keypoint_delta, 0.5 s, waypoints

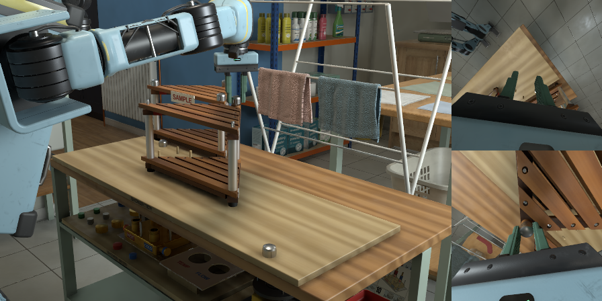R 27 284 1422, 1 100 0, -99 1 -15, 26. L -432 238 1617, 1 100 0, 22 0 98, 35. Base. Camera 510, 0 29 96, 100 0 0

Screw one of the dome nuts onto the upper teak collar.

R500501500514500508486500491 L500500499499500501499501501 B500500500
